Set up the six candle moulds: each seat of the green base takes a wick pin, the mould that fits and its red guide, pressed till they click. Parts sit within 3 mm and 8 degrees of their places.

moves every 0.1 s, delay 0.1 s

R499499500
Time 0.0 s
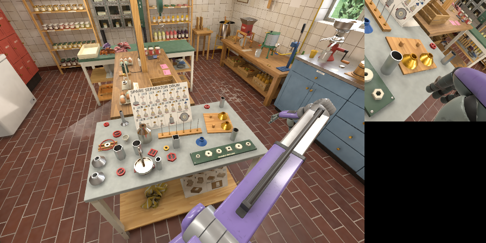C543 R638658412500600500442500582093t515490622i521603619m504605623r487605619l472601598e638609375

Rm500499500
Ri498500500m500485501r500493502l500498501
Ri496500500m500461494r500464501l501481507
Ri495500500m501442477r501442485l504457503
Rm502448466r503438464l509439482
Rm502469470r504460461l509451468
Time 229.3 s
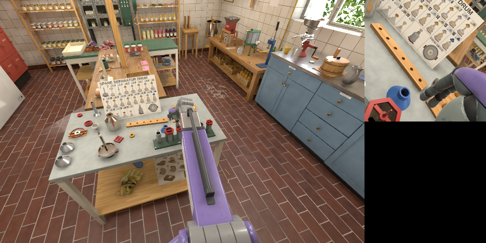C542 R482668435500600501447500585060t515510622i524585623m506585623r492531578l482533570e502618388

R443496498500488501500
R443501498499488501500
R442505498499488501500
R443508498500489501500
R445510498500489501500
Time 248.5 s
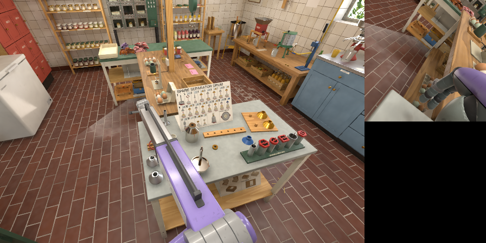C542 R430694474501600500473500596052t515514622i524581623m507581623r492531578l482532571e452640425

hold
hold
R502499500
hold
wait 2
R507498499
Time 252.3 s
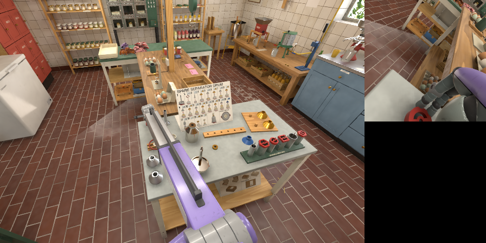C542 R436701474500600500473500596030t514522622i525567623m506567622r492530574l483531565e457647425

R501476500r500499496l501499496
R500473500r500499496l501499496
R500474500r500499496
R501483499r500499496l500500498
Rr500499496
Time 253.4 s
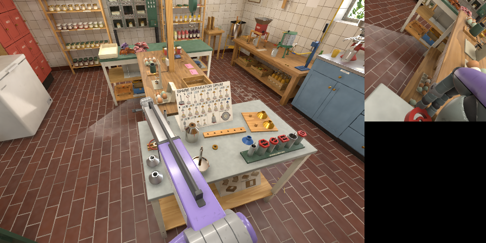C542 R437688473501600500473500596030t514522622i524567623m506567622r492528565l483531557e459634424

R532465486500501501500
R541468481
R547473479500501500500
R550478478500502499500
R551482478
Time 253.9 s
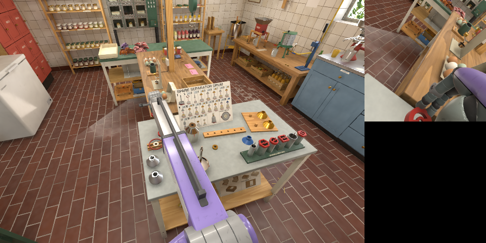C542 R456673465500600501474499597030t514522622i524567623m506567622r492528565l483531557e477621414

R552485477499501500500
R552487477499502500500
R553489477
R553491477500502499500
R553493477
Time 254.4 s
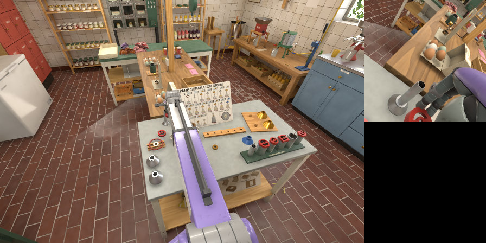C542 R482666454500600500477500597030t514522622i524567623m506567622r492528565l483531557e499616401

R553494476
R553495476499502500500
R553495477
R553496477500502499500
R553497477500502499500
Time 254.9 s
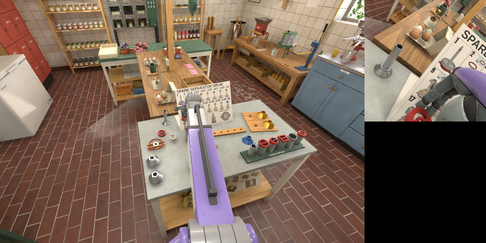C542 R509663442500600500479500598030t514522622i524567623m506567622r492528565l483531557e522614389

R552499477
R553499476499501500500
R553499476499502499500
R552499477500502499500
R552500477500502499500
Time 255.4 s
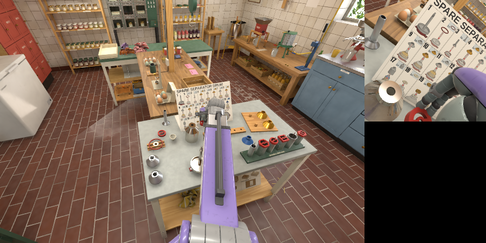C542 R537663430500600500482500598030t514522622i524567623m506567622r492528565l483531557e543614377

R553500477
R553500477499502500500
R553500477
R552500477500502499500
R552500477
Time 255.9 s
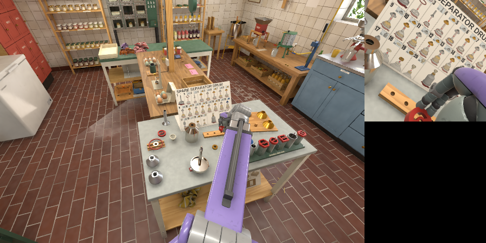C542 R564663418500600500485500599030t514522622i524567623m506567622r492528565l483531557e564615366

R552499476499502499500
R552499477499502499500
R552500477
R552501477500502499500
R545504480
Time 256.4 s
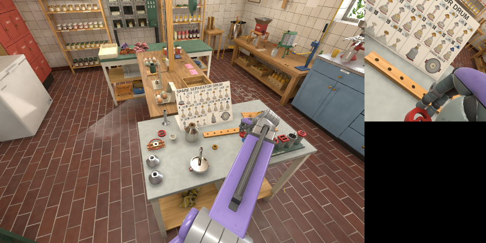C542 R591663405501600501488500599030t514522622i524567623m506567622r492528565l483531557e585615357

R531510486
R517512493
hold
R501501499
hold
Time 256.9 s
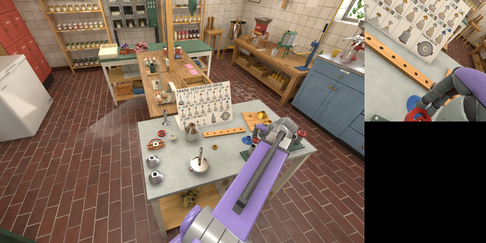C542 R603667400501600501489500599030t514522622i524567623m506567622r492528565l483531557e593618354

hold
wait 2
R498500500
R498500501
hold
R499499500
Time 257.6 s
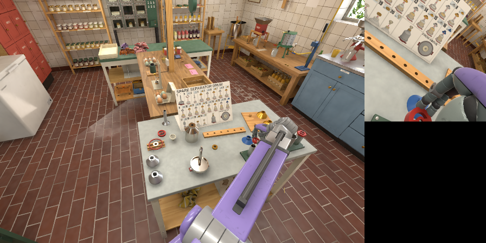C542 R603667401501600500489500599030t514522622i524567623m506567622r492528565l483531557e592618354

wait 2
R500503501
R501506503
R500510503
R500514501
R499518500
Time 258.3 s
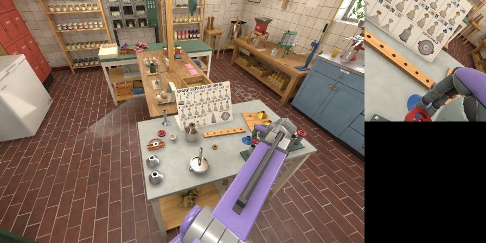C542 R603670401501600500489500599030t514522622i524567623m506567622r492528565l483531557e593621355

R499521499
R499519500
R500515500
R500512500
R499511499
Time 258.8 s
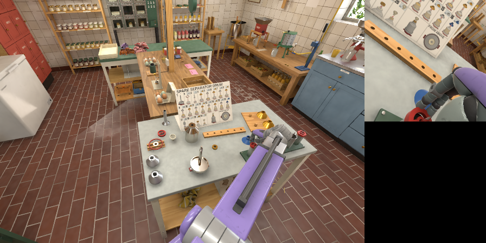C542 R603680401501600500489500599030t514522622i524567623m506567622r492528565l483531557e593628355

R499508499
R499506500
R499502500
R499498500t505530489r500501498l501500500
R499498500
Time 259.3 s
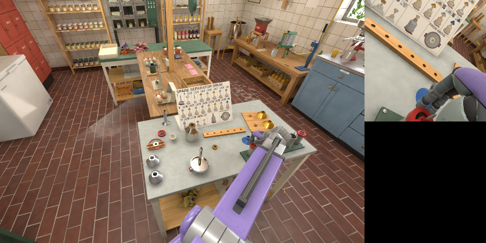C542 R603680402501600501489500599030t514522622i524567623m506567623r492528565l483531557e593629355

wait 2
Rt502516496i499491498m500493497r500500499
Rt500500499i500499500m500499500r500500501
Rt500499500i500501500m500501500r500500501
Rr499500500
Rt501500500i500501500m500501500r500500499
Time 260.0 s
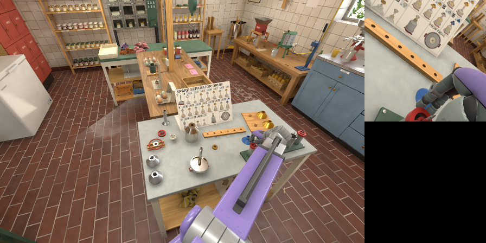C542 R603680401501600500489500599035t514519622i524569623m506569623r493529565l483531557e593628355

Ri500501500m500501500
Rt500496500i500505500m500505500r500501500l500500501
Rt501493500i500509500m500511500r499500503l500500506
Ri500510500r499501509l500499507
Rt501498500m500506500r499501508l500501509
Rt501501500l500501505
Rr499502504l500501503
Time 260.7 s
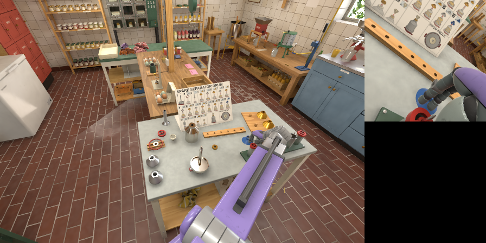C542 R603680401501600500489500599051t515514622i524579623m506580623r492530573l483530565e593628355

R498493500t500496500i500505500m500505500r500501503l500501502
R495480501t500492500i500509500m500509500r500501503l500501502
R484474505500497500500t500490500i500510499m500511500l500501502
R467477512500494500500m500507500l500501504
R453484516500492500500
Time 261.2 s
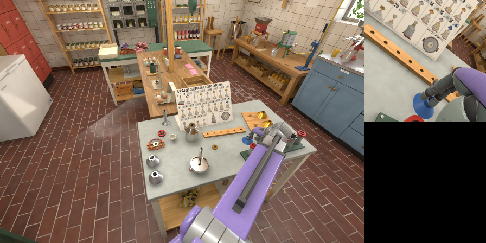C542 R599673403501600500486500599068t515506622i524589623m506589623r491531577l482532568e588622357

R447488518500491500500
R447490518500490500500
R447491518500490501500
R448493517500491501500
R447494517500491501500
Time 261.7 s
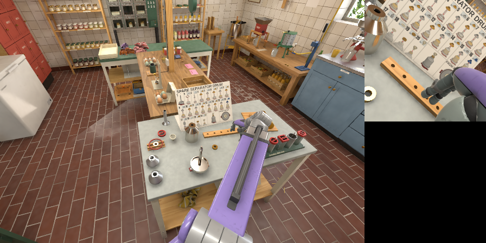C542 R572667412502600500471501596071t515505622i524590623m506591623r491532578l482532570e569617365

R447494518500491501500
R447495518501490501500
R448497518501490501500
R447498518500490501500
R448499518500491501500
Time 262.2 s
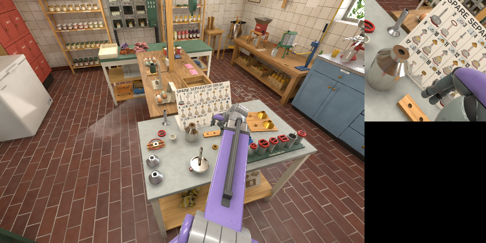C542 R545665421501600500455501589071t515504622i524590623m506591623r491532578l482532570e551616375

R448500518500491501500
R448502518501491501500
R447504518501490501500
R447505518500490501500
R448507518500491501500
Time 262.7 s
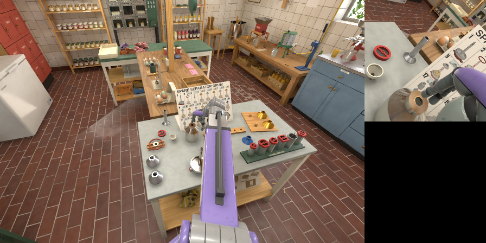C542 R518666431501600500440501580071t515504622i524590623m506591623r491532578l482532570e532617387

R449510517500491501500
R450512517501491501500
R450514517501491501500
R450517517500491501500
R451520517500491501500
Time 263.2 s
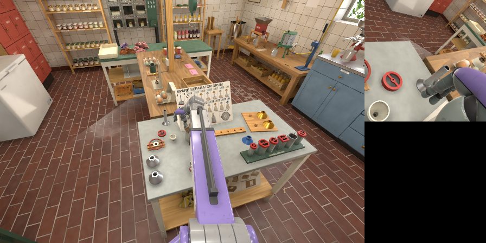C542 R491672440501600500428501570071t515504622i524590623m506591623r491532578l482532570e513623399

R453523517500492501500
R455527516501492501500
R458531515501492501500
R465532512501494501500
R476531508500496500500
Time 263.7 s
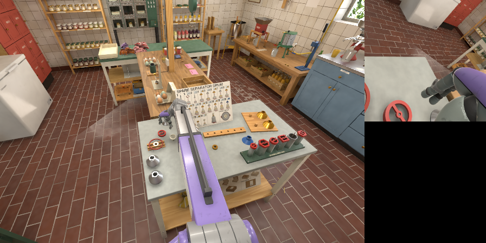C542 R468686448500600500419500558071t515504622i524590623m506591623r491532578l482532570e496635411

R488523504500498500500
R496510502
hold
R501499499
hold
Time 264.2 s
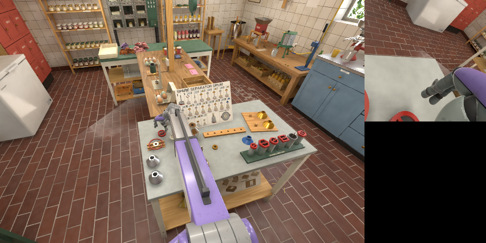C542 R463694450500600500417500556071t515504622i524590623m506591623r491532578l482532570e493640413

hold
hold
hold
R502499499
hold
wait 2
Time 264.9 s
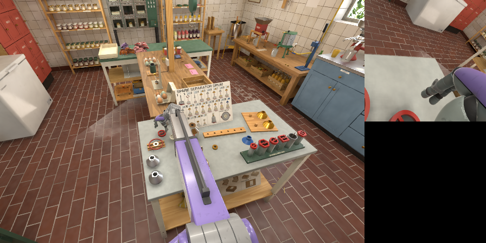C542 R463694449500600500417500556071t515504622i524590623m506591623r491532578l482532570e493640412

R501510500
R502521500
R502524500
R501520499
R500511499
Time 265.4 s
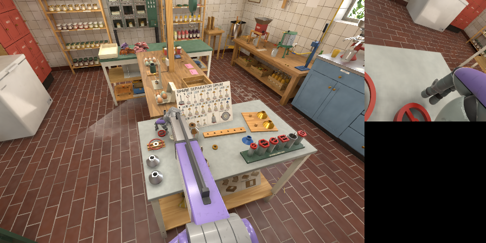C542 R464703450500600500417500556071t515504622i524590623m506591623r491532578l482532570e494648413

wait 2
R501499499t500501500i500499500m500498500
Rt500504500i500496500m500495500
Ri500495500
Rt500504500i500494500m500495500
Rt500503500i500493500m500495500
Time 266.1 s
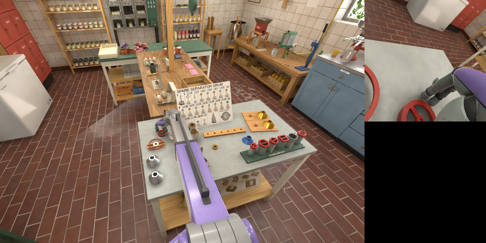C542 R464704449500600500417500556064t515508622i524586623m506586623r491532578l482532570e494649413

Rt500503500i500493500m500495500
Ri500493500m500495500
Rt500503500i500494500m500495500
Rt500499500i500499500m500495500
Rm500495500
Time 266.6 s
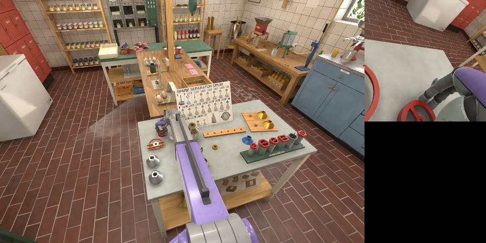C542 R464704449500600500417500556054t515510622i524579623m506579623r491532578l482532570e494649413

Rt500507499i499497500m500497499
Rt501521497i499491499m500493498r500499496l501500498
Rt501531493i498485498m500488496l501499496
Rt502531492i498483498m500484495r500499496l502499496
R500498499t502531492i498481498m500482495r500499496l502499496
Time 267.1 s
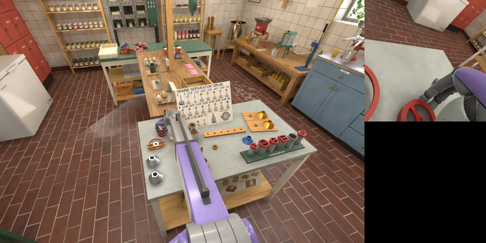C542 R464704449500600500417500556051t515513622i524579623m506578623r492531576l483531567e494649413

R500493499t502530492r500499496l501500496
R501487500r500499496l501499496
R501481500r500499496l501499496
R501476500t502531491r500499496l501500496
R500473499
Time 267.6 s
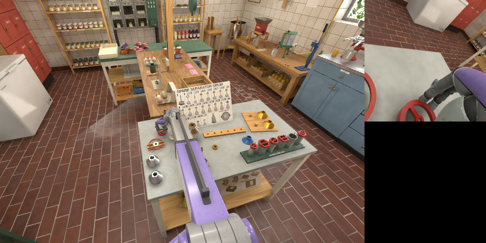C542 R464698450500600500417500556050t515513622i524578623m506578623r492529571l484530561e494643413

R500474499r500499496
R500483499r500499496l500500498
hold
Rr500500496
R501499500
